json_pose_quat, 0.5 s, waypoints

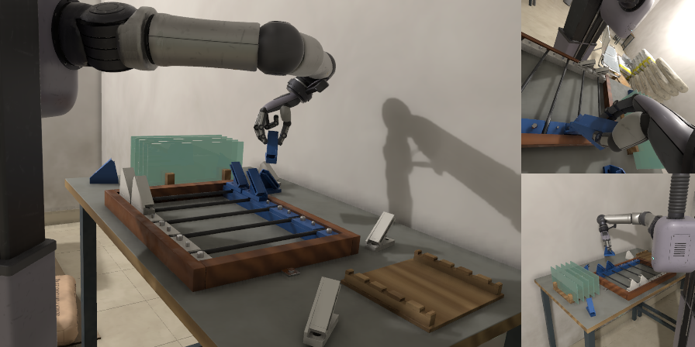R 339 -412 968, -13 -2 -99, -17 99 0, 20, tips 12 23 105, 19 55 105, 5 56 105, -8 36 47. Base. Camera -670 -551 1113, 96 15 -22, 17 -98 7
{"arm": {"position": [0.339, -0.412, 0.968], "rotation": [0.068, 0.083, -0.994, 0.004], "gripper": 0.020, "thumb": [0.012, 0.023, 0.105], "index": [0.019, 0.055, 0.105], "middle": [0.005, 0.056, 0.105], "ring": [-0.008, 0.036, 0.047]}, "base": [0.000, 0.000, 0.000]}

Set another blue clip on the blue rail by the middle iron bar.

{"arm": {"position": [0.276, -0.432, 0.932], "rotation": [0.064, 0.354, -0.933, 0.024], "gripper": 0.005, "thumb": [0.013, 0.034, 0.102], "index": [0.019, 0.049, 0.103], "middle": [0.005, 0.051, 0.103], "ring": [-0.008, 0.036, 0.046]}}
